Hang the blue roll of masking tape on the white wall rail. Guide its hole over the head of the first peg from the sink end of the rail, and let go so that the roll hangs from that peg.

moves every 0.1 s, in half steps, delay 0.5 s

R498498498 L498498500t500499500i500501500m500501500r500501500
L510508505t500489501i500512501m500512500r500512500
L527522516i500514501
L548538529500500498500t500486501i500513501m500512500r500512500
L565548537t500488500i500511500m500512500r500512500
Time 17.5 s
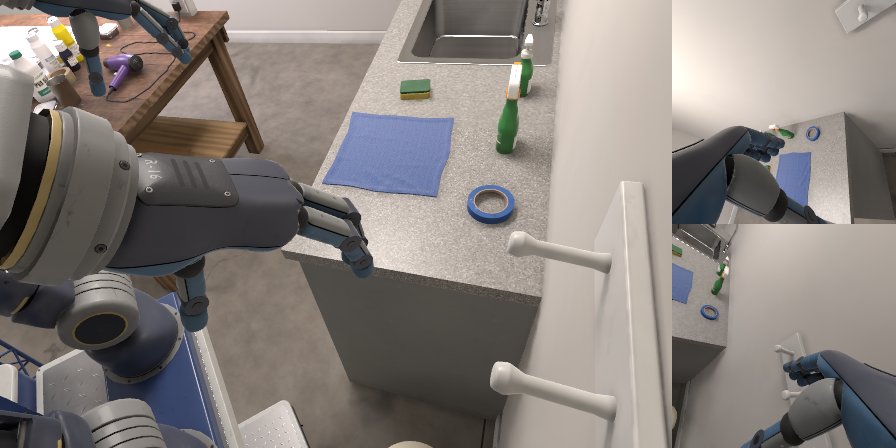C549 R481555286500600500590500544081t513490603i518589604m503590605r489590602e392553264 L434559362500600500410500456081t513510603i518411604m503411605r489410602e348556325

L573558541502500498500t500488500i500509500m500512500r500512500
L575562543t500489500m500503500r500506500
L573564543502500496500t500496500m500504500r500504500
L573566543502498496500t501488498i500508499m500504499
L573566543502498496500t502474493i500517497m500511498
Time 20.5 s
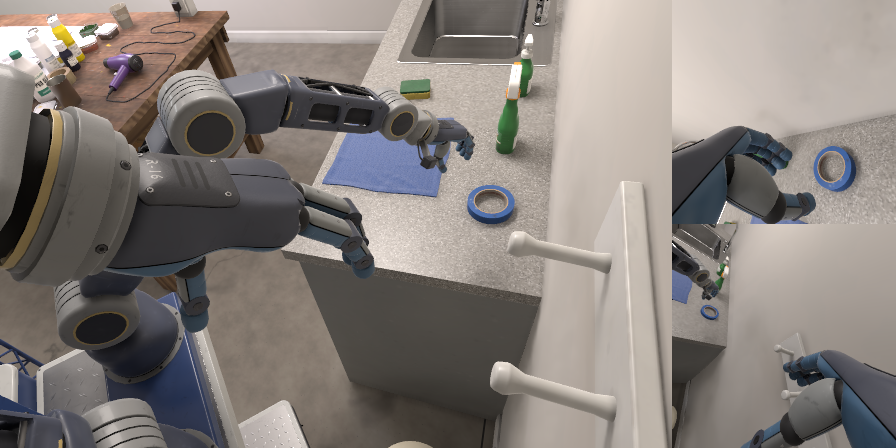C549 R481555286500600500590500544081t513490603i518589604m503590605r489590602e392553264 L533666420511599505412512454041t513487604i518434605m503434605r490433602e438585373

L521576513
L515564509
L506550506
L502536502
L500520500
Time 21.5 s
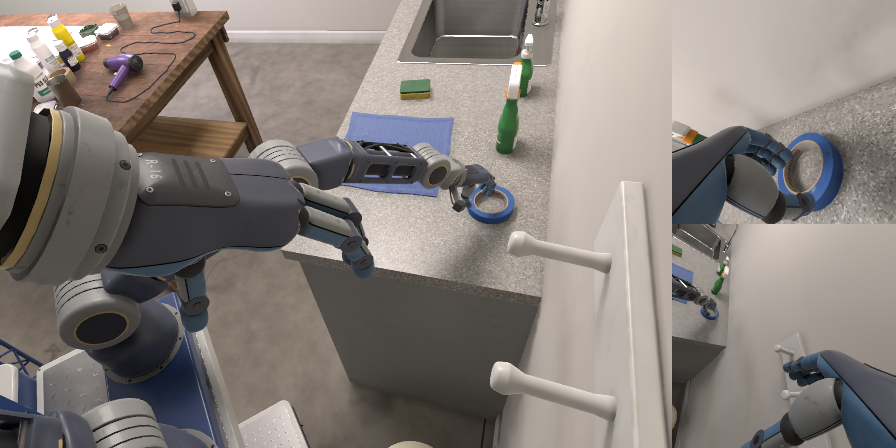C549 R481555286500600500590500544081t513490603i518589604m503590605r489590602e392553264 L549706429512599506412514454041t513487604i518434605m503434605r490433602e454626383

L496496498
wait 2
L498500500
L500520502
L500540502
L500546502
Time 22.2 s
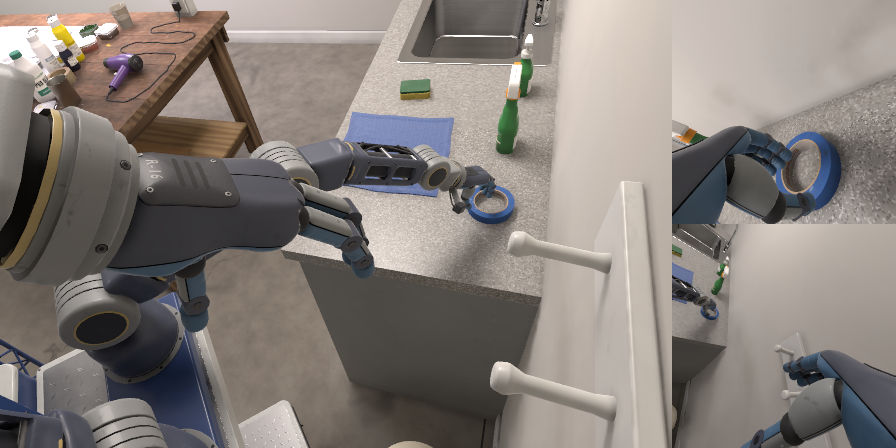C549 R481555286500600500590500544081t513490603i518589604m503590605r489590602e392553264 L548706429512599506412514454041t513487604i518434605m503434605r490433602e454626383

L498540502
L498530500
L498520498
L498510498
hold
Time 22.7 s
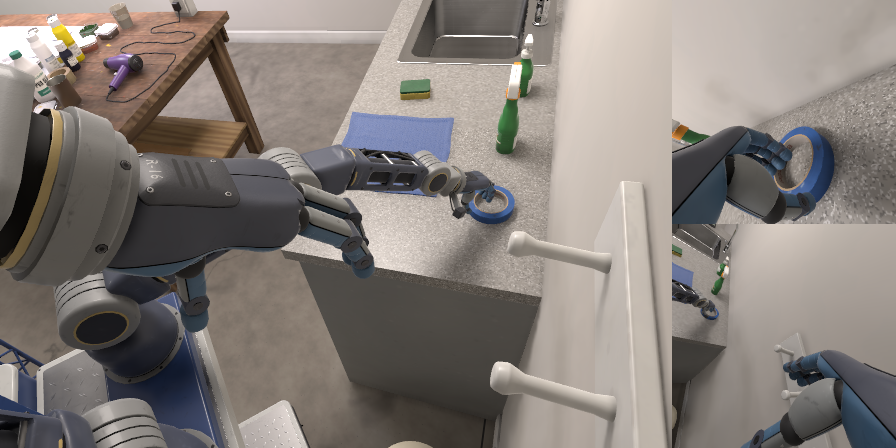C549 R481555286500600500590500544081t513490603i518589604m503590605r489590602e392553264 L549712429512599506412514454041t513487604i518434605m503434605r490433602e455631383

hold
hold
Lt500494500i500505500m500505500r500505500
hold
Li500505500m500505500r500505500
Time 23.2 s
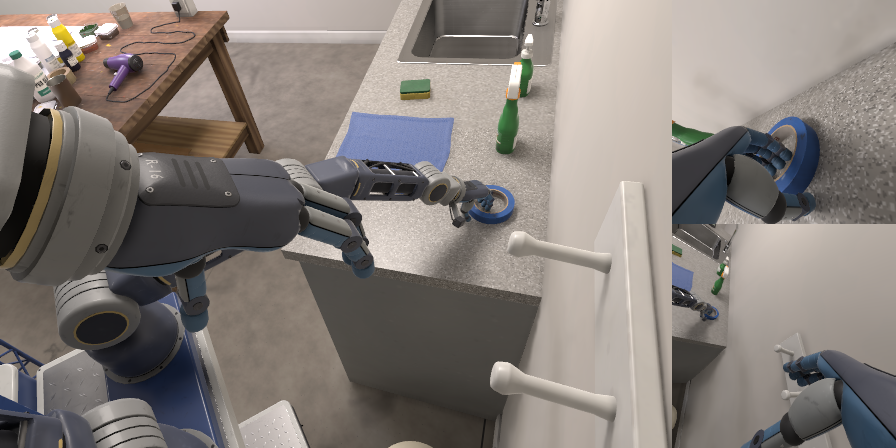C549 R481555286500600500590500544081t513490603i518589604m503590605r489590602e392553264 L549718429512599506412514454041t513487604i518434605m503434605r490433602e455637383

Lt500496500i500505500m500505500r500505500
Lt500496500i500505500m500505500r500505500
Li500505500m500505500r500505500
Lt500496500i500505500m500505500r500505500
Lt500496500i500505500m500505500r500506500
Lt500496500i500506500m500505500r500506500
Lt500501500i500506500m500505500r500501500
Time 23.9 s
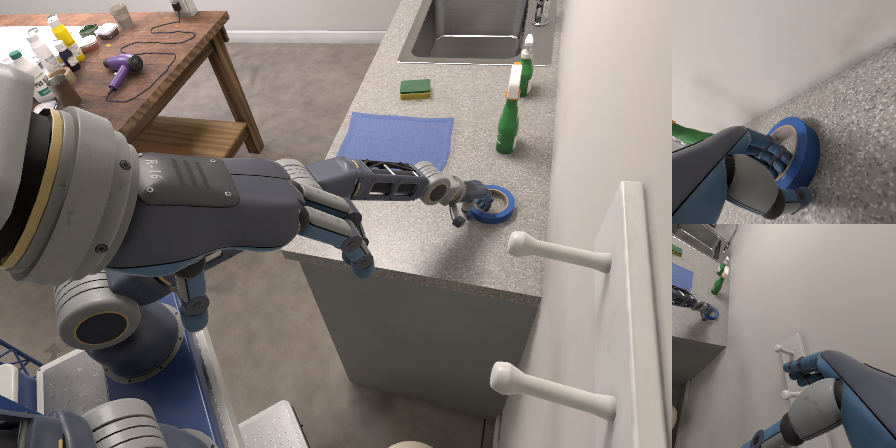C549 R481555286500600500590500544081t513490603i518589604m503590605r489590602e392553264 L549718429512599506412514454028t513481604i518440605m503441605r490440602e455637383

Li500504500m500505500
Li500500499m500505500r500498499
Lm500505500
Lm500506500
Lt501483495i499510497m500504497r500502500
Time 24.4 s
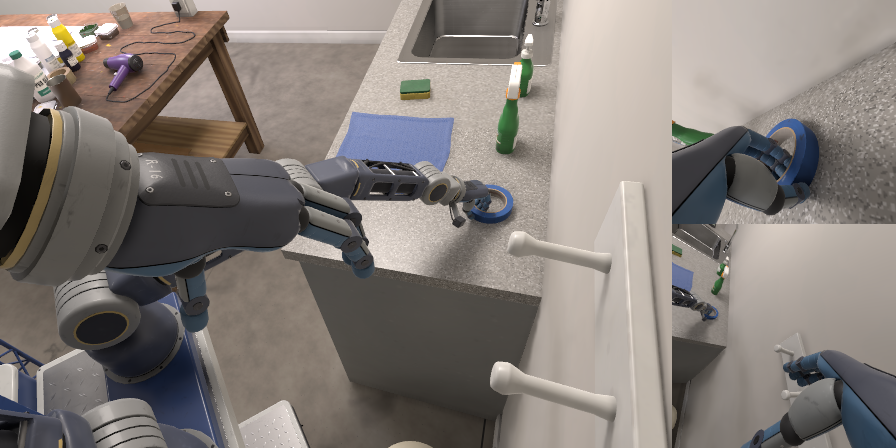C549 R481555286500600500590500544081t513490603i518589604m503590605r489590602e392553264 L549718429512599506412514454016t513477605i518448606m504448605r489447603e455637383

Lt503467486i499519493m500508495r500504499
Lt506457476i499524488m501511492r501506498
Lt505462480i499522489
L498486498t503470486i499518492m501510494r500503499
L498468498t502473488m499510495r500502500
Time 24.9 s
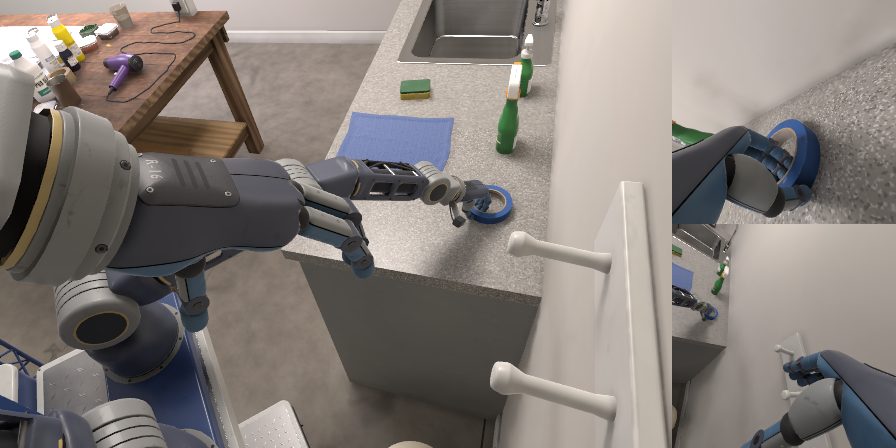C549 R481555286500600500590500544081t513490603i518589604m503590605r489590602e392553264 L549718429512599506412514454015t513479605i518449605m503454606r489445602e455637383

L496442496502502494500t501472488
L493418490503506488500
L489398483505512480500t502469485r500503499
L484392473506516473500t503465482i496519491m501511494r500504499
L481392465506518470500t503462479i496521489m501512493
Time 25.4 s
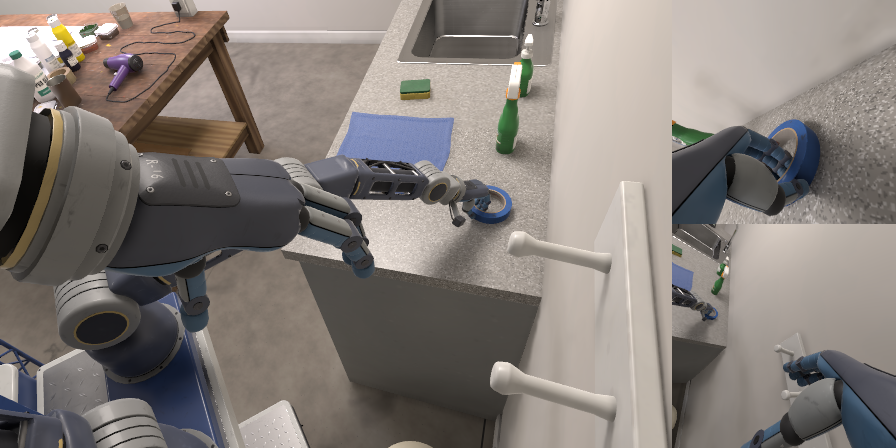C549 R481555286500600500590500544081t513490603i518589604m503590605r489590602e392553264 L549717429512599506412514454010t515474604i519451605m505453605r490448601e455637383

L479394457506520468500t504460477i496522488m502513492r500505499
L476394452506520468500i497523488
L476398446506520468500i498524487
L474402442506518468500
L472408440506518468500
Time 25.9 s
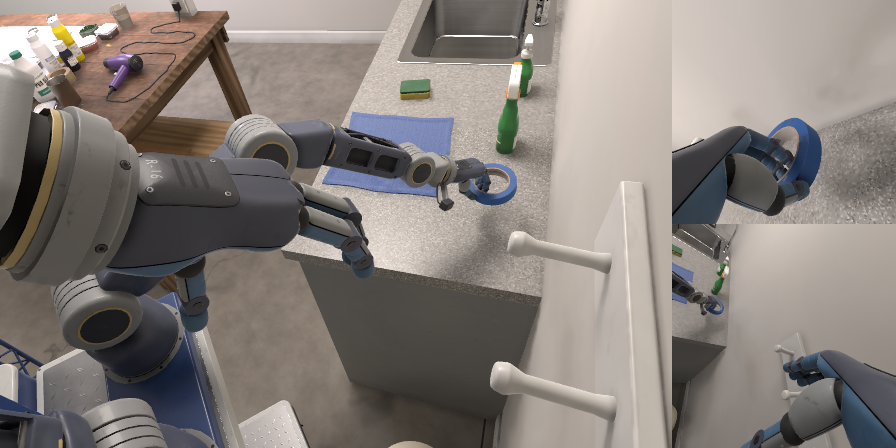C549 R481555286500600500590500544081t513490603i518589604m503590605r489590602e392553264 L547694425529595509412530463010t514475604i519452605m502453605r490448602e448615388

L471410434506520470500
L471414432506520470500t503461478r500503499
L469416430506520468500
L469420428506520468500
L468422424506518468500
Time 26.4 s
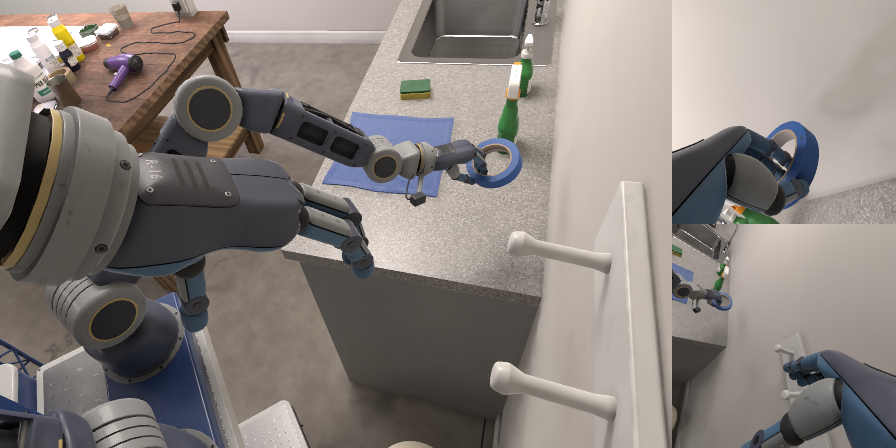C549 R481555286500600500590500544081t513490603i518589604m503590605r489590602e392553264 L542667411557582507420557481009t515475604i518452605m501454604r490450601e430597397

L468424422506518468500
L466426420506520468500t502461478m503513493r501503499
L466428420506520470500
L468430418506520470500
L468430416506520468500t501461478m498510495
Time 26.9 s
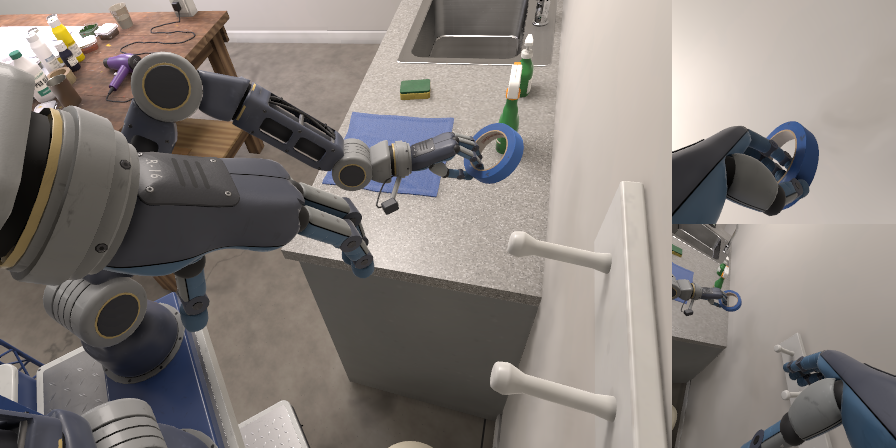C549 R481555286500600500590500544081t513490603i518589604m503590605r489590602e392553264 L535644392578562500438578498009t514475604i517452605m501454604r489451601e419587398

L466434416506518468500
L466436414506518468500
L468438412506520468500m500511494
L468440414506518470500
L470446420506516471500
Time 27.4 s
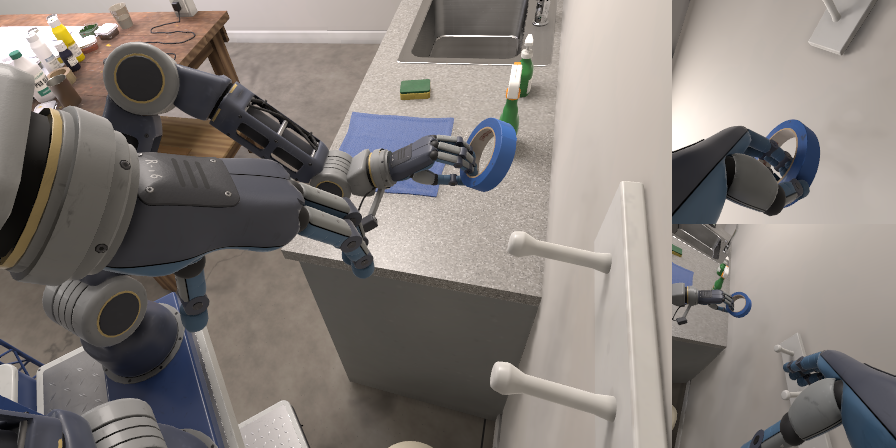C549 R481555286500600500590500544081t513490603i518589604m503590605r489590602e392553264 L528624370592538488463592512009t514475604i518452605m507454605r490450602e414580395

L473454430506514475500
L478462443505512480500
L483470455503510484500
L488480469501506490500
hold
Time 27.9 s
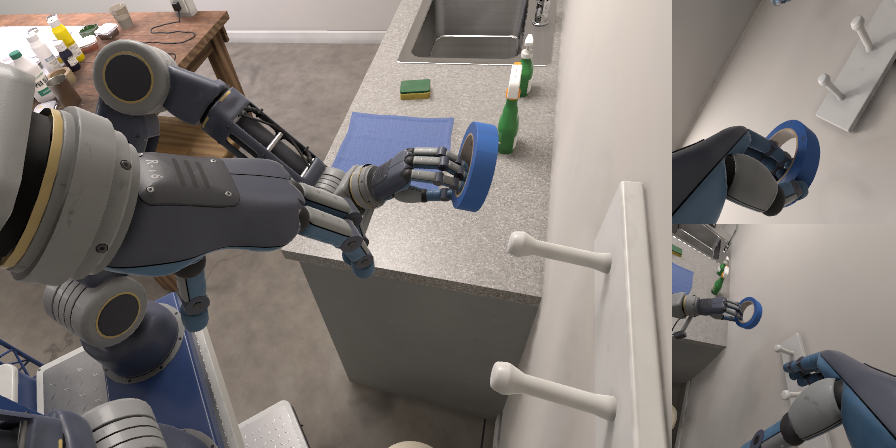C549 R481555286500600500590500544081t513490603i518589604m503590605r489590602e392553264 L520607347596512474493598521009t513475604i517452605m503454605r490450602e415577391

hold
hold
hold
hold
hold
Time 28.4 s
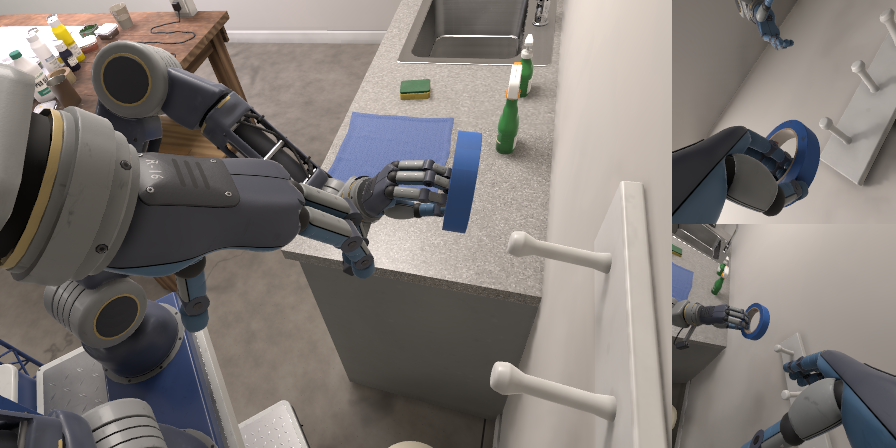C549 R481555286500600500590500544081t513490603i518589604m503590605r489590602e392553264 L516599335594499466509597524009t513475604i517452605m503454605r490450602e417576387

hold
L494498474500502500500
L490498449500504502500
L489496433502504504500
L491496432502504504500
L499498436500504502500
L512500445500504502500
L521502458
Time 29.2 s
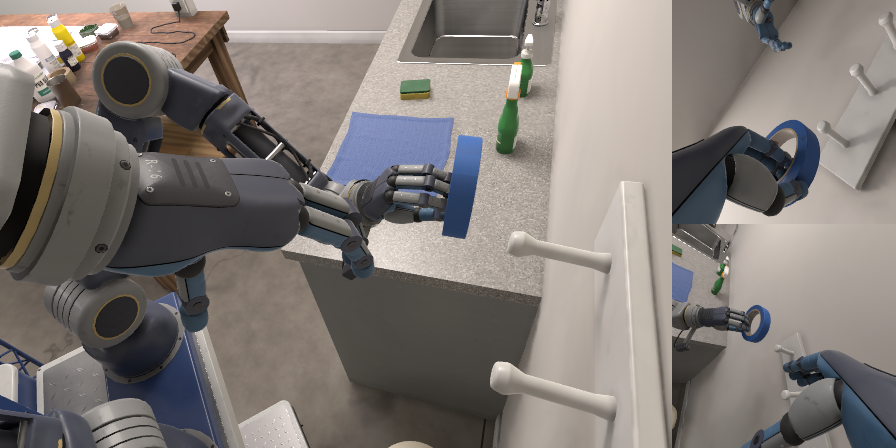C549 R481555286500600500590500544081t513490603i518589604m503590605r489590602e392553264 L515599331594499465509597524009t513475604i517452605m503454605r490450602e417576387

L524502472
L527502482
L527500486
L527502488
L527502490
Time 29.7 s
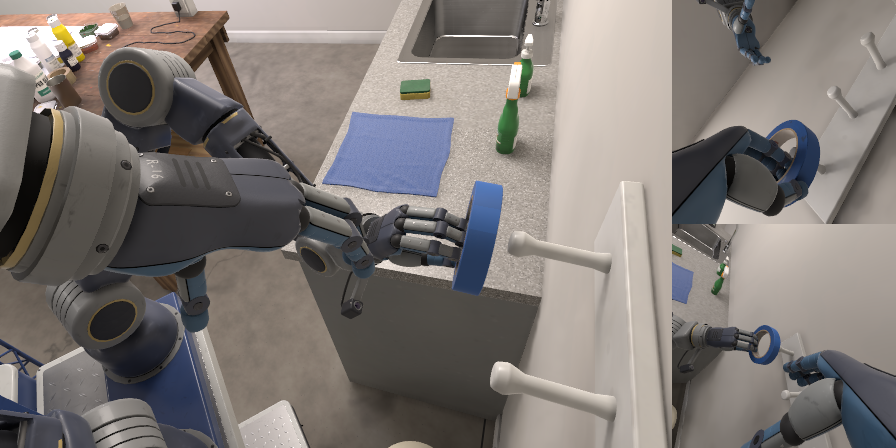C549 R481555286500600500590500544081t513490603i518589604m503590605r489590602e392553264 L517600316592502462508597524009t513475604i517452605m503454605r490450602e423575381

L527502488
L527504488
L523508488
L519512491
L511512491
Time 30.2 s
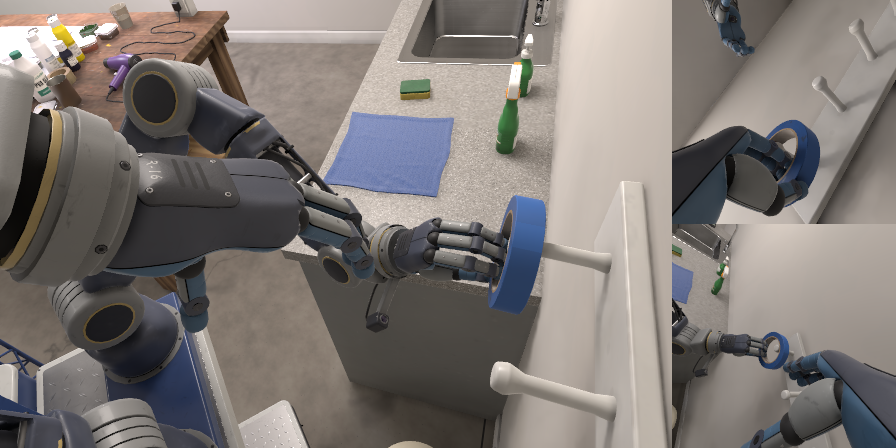C549 R481555285500600500590500544081t513490603i518589604m503590605r489590602e392553264 L525601311592503462508597525009t513475604i517452605m503454605r490450602e430579379

L506510494
hold
Lt503462479i499525486r500505498
hold
L496502500
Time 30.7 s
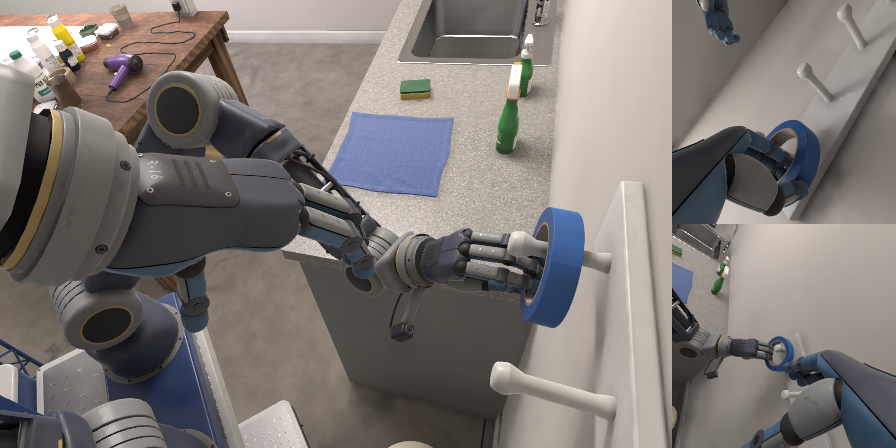C549 R481555285500600500590500544081t513490603i518589604m503590605r489590602e392553264 L532603309592503462507597525009t513475604i517452605m503454605r490450602e436584377

L498498500500500500500
hold
hold
hold
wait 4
Lt503463480i500524487
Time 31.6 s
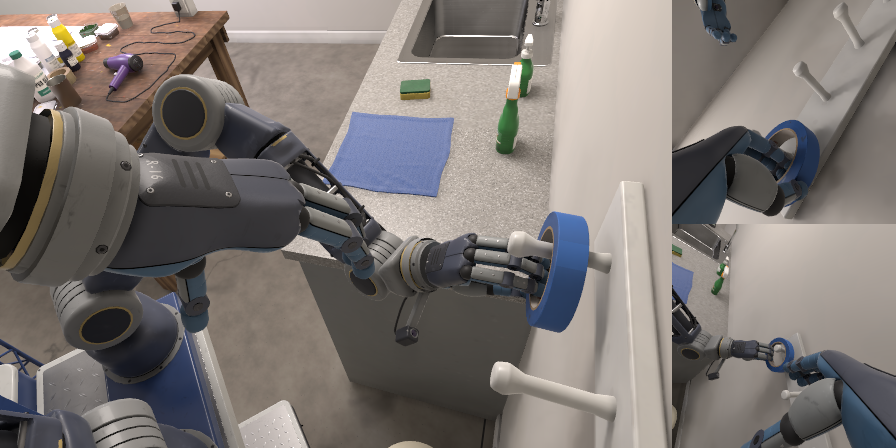C549 R481555285500600500590500544081t513490603i518589604m503590605r489590602e392553264 L532604308592502461508597524009t513475604i517452605m503454605r489450602e437586376

Lt500481493i500512495m501505498r500502499
Lt500501500i500499500m500499500r500499500
Lt500502500i500498500m500498500r500498500
Lt500503500i500496500m499496500r500496500
Lt500507500i500489500m500489500r500491500
Li501489500m500489500r500490500
Lt500504500i501493500r500494500
Lt500499500r500499500
L490498501
L480500505
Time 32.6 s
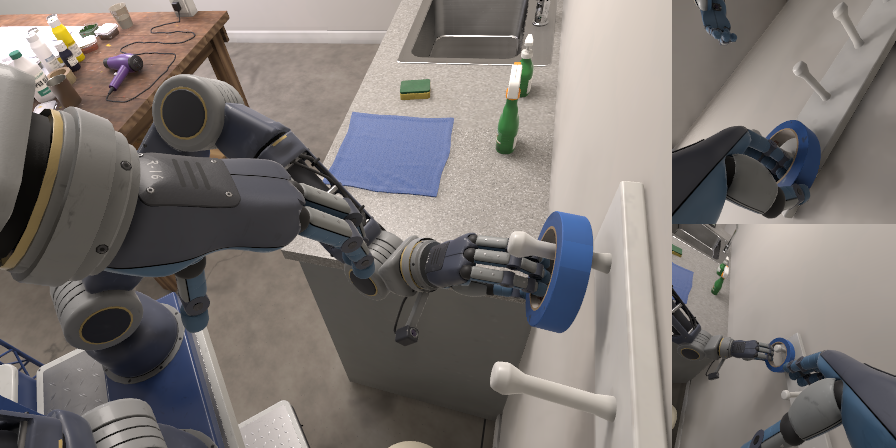C549 R481555286500600500590500544081t513490603i518589604m503590605r489590602e392553264 L532604308592502461508597524015t512478604i517450605m503451605r489447602e437586376

L467500514
L457498521t500499500m501500500
L450500532
L443506544
L446514556
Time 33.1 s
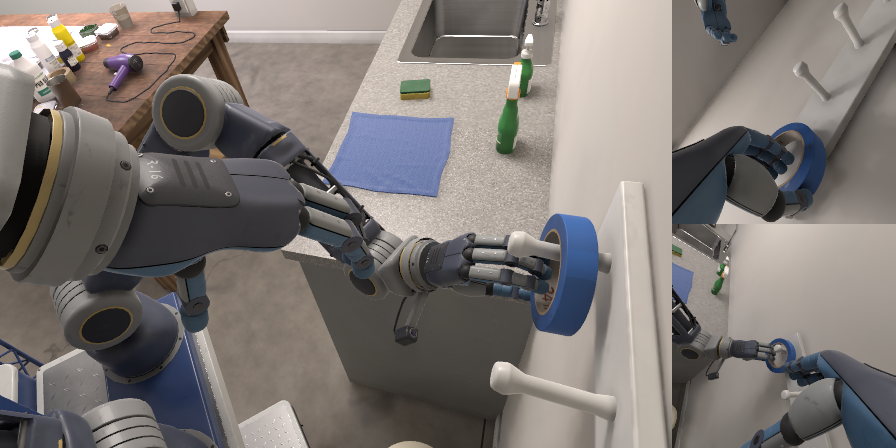C549 R481555285500600500590500544081t513490603i518589604m503590605r489590602e392553264 L532604308592502461508597524030t513483604i518440605m503441605r489440602e437585377

L454520563
L466522563
L474522554
L483520543
L488516535
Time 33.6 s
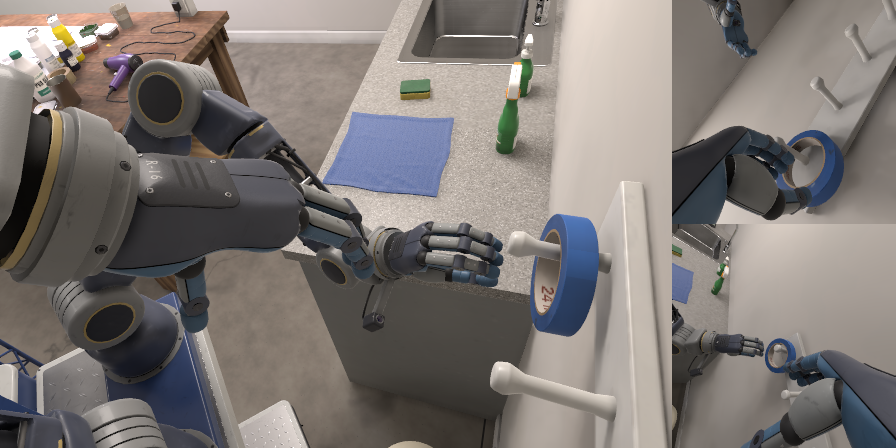C549 R481555285500600500590500544081t513490603i518589604m503590605r489590602e392553264 L521605315592502462508597524028t513481604i518440605m504441605r489440602e429580381

L494510523
hold
hold
hold
hold
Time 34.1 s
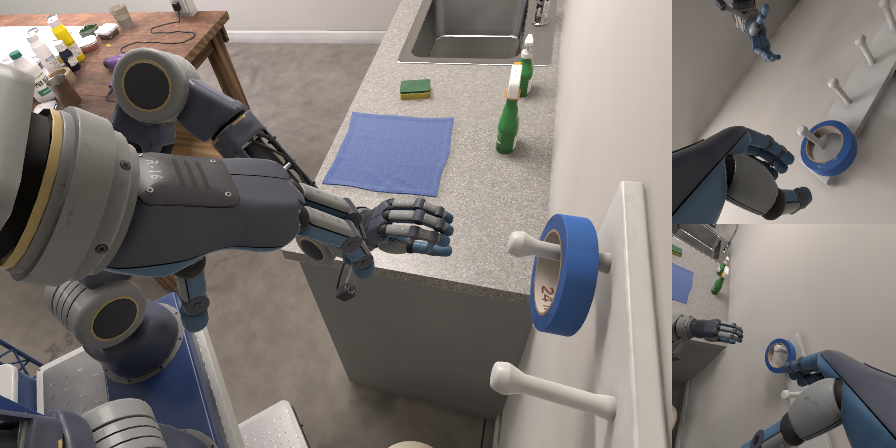C549 R481555286500600500590500544081t513490603i518589604m503590605r489590602e392553264 L512611330592502462508597524028t513481604i518440605m504441605r489440602e422580388

hold
hold
L496498500
hold
hold
L498498498
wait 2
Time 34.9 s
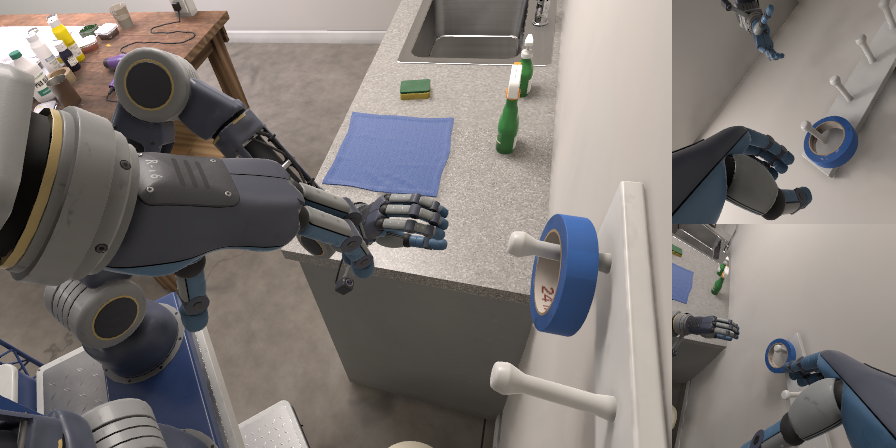C549 R481555286500600500590500544081t513490603i518589604m503590605r489590602e392553264 L512612333592502461508597524028t513481604i518440605m504441605r489440602e421581390

hold
hold
hold
hold
hold
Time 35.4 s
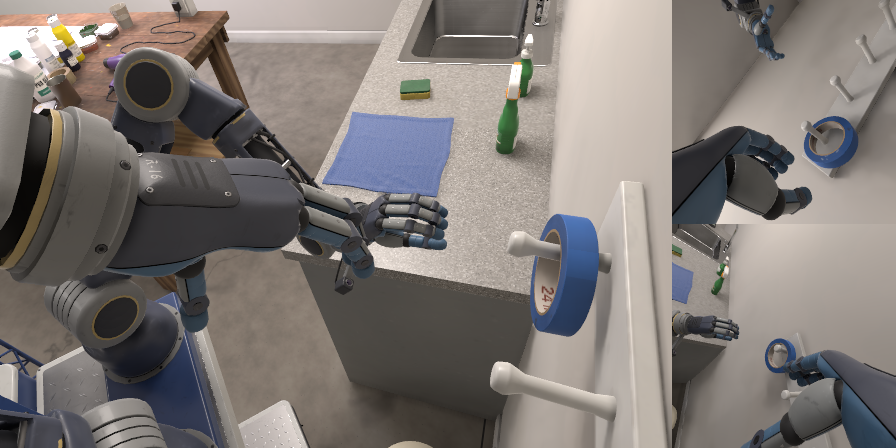C549 R481555286500600500590500544081t513490603i518589604m503590605r489590602e392553264 L512612333592502461508597524028t513481604i518440605m504441605r489440602e421580390

hold
hold
hold
hold
hold
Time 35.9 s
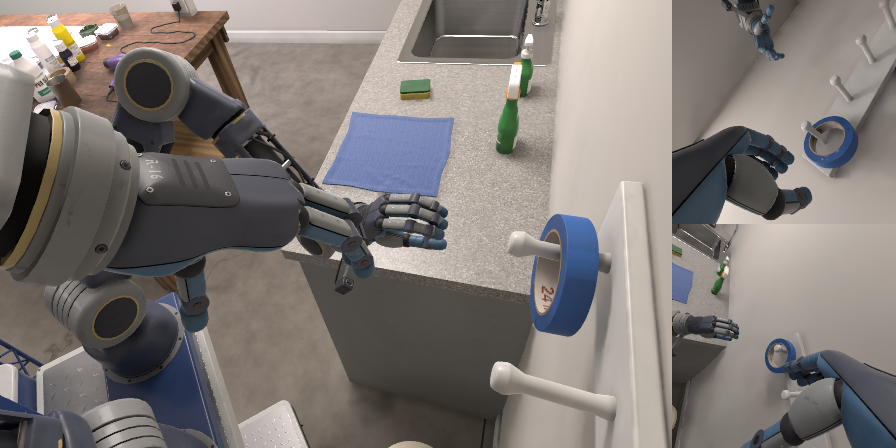C549 R481555286500600500590500544081t513490603i518589604m503590605r489590602e392553264 L512612333592502461508597524028t513481604i518440605m504441605r489440602e421580390

done
